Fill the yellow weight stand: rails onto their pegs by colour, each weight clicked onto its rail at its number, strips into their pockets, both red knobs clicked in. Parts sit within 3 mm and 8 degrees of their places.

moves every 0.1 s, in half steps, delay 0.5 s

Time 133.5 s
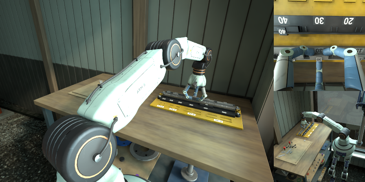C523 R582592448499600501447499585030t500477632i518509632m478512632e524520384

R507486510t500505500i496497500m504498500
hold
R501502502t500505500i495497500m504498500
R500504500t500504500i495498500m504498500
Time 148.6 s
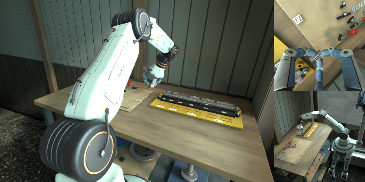C523 R520581469464590524507477597016t500483633i512507633m486509633e499499384

R585516480502498499500
R559522486502498499500m502497499
R531526492
R513518498
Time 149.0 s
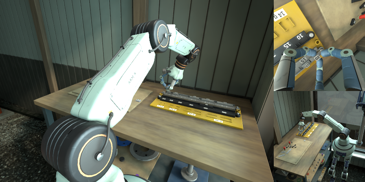C523 R548581463464590524503476597016t500483633i512507633m486509633e515508383

hold
hold
hold
hold
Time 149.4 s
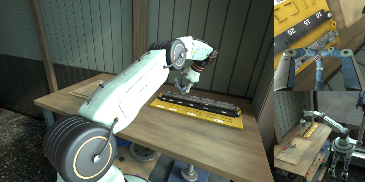C523 R566584458464590523501476597016t500483633i512507633m486509633e528522382

R500506500496500495500
R500512500492500493500
R498514501494500495500
R500514500
R502514499
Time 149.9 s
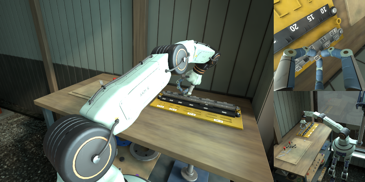C523 R568586458464590523501476597016t500483633i512507633m485509633e529524382

R500512500
Ri498498498
R500502500
hold
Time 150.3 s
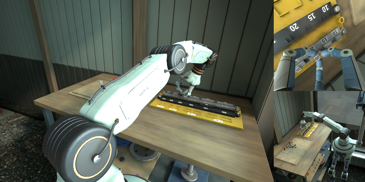C523 R568588458467592520500479598016t500482633i512507633m485509633e528524383

hold
hold
Rt500501499i499499499m501499499
Rt500500501i499500500m501500500
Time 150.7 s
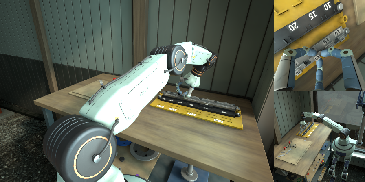C523 R568591458467593520500479598016t500483633i512507633m485509633e528525383

Rt500498500i502501500m498501500
Rt500495500i504502500m496502500
Ri505503500
Rt500498500
Ri504502500
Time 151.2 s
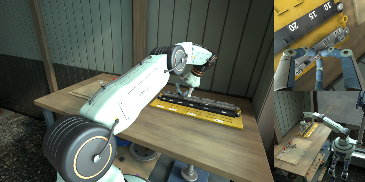C523 R568591458467593519500480598016t500483633i512507633m485509633e528525383

Ri503502500
R500492500
R500478500498500497500
R502476499492500489500
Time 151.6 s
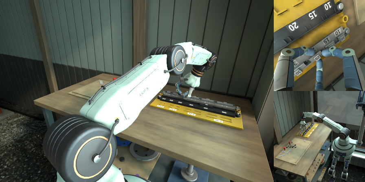C523 R568591458467593519500479598024t500478632i515509633m482511633e528525383

R504484499485500476500
R504494499481500467500t500506500i496498500m505497499
R504498499481500467500
R503498500481500471500i496498500
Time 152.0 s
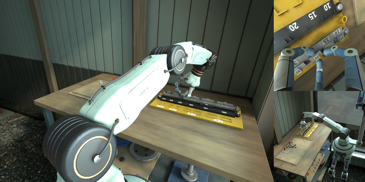C523 R568590458468593519500480598027t500478633i519511633m481511633e528525383

R503498498486500478500t500504500i496497500m504497500
R502500499492500486500t500504500i496497500m504497500
R500506500t500504500i496497500m504497500
R500510500499500498500t500504500i495498500m504498500
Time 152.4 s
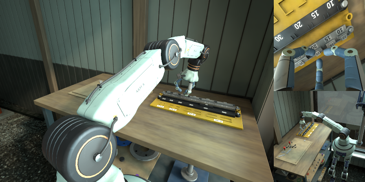C523 R569587457486599509498491600023t500481633i517510633m483510633e523521385

R500512500t500505500i495498500m504498500
R500510500t500505500i495498500m504498500
R500512500t500505500i495497500m504498500
R500516500t500504500i495497500m504497500
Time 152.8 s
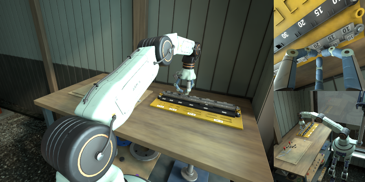C523 R570587457499600500497499600013t500486633i513507633m487507633e518518388

R500522500t500501499i498498499m502499499
R500530500t500504497i495496496m505497496
R500536500t500507495i491494493m509495493
R500538500i491494494
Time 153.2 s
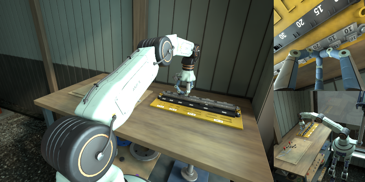C523 R570589457500600500497500600001t500492633i508505633m492505633e518519388

R500538500m509495495
R500540500
hold
hold
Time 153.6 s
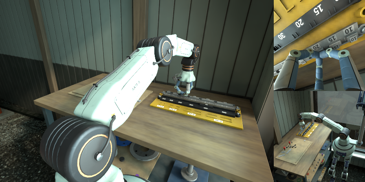C523 R570590457501600501497499600000t500494631i507504631m493504631e517519388

hold
R500520500
R497498502
R478476511502508503500
R453456524510516503500
R426460537516524505500t500501498i497497496m504498496
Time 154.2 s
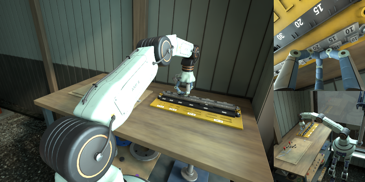C523 R570590457501600501497499600000t500494630i506504630m493504630e517519388

R407482549520530507500t500492500i506502499m495503499
R400496554522534509500t500486502i512506500m489506500
R400500554523534511500t500486502i512506501m489506501
R400500554521532512500
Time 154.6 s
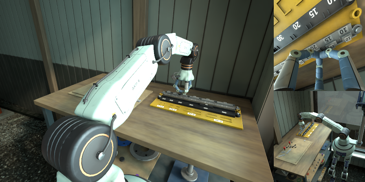C523 R567587459499600502502498600000t500494631i506504632m494504632e516517388

R399500552522532513500t500497500
R400500554522532516500
R400500554522532516500
R400502554520530517500
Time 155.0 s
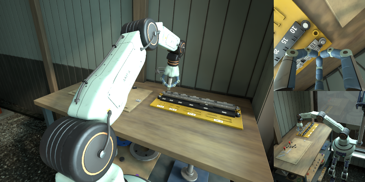C523 R546583470496598518525484595013t500485632i512507631m488507631e504505387

R399502552521530519500
R408504548519528519500
R422510543515524516500
R445518530511516512500
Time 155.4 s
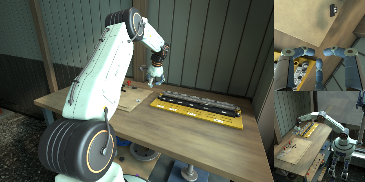C523 R524583482492593535550473582025t500479633i518510632m482510633e492498386

R467522517508508507500
R486514508505502504500
hold
hold
